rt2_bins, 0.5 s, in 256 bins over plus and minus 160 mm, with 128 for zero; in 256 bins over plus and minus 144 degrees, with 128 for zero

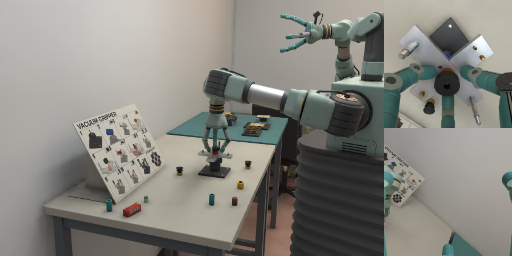R 424 -219 561, 82 57 -7, 58 -81 12, 142, tips 0 -82 147, 71 41 147, -71 41 147. L 563 68 106, -1 0 -100, -99 -16 1, 37, tips 0 27 146, 23 -13 146, -23 -13 146. Base. Camera -241 1242 538, 60 -76 -24, -78 -62 1

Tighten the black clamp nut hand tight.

0 128 128 128 128 128 128 0 128 128 128 128 128 128 128 128 128 129 128 130 128 128 183 189 128 128 128 128 128 128 128 128 128 128 128 128
